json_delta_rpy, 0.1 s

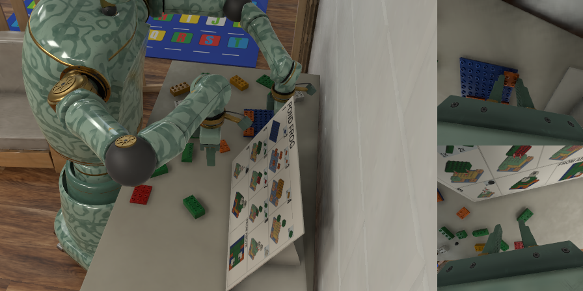R 420 -200 903, 0 -1 -100, 11 -99 1, 36. L 586 69 778, 0 -1 -100, 11 -99 1, 25. Base. Camera 566 -1023 1790, -11 69 -71, 99 15 0

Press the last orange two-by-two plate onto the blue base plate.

{"left": {"position": {"x": 1.3, "y": 1.0, "z": -2.7}, "grip": 0.00}}
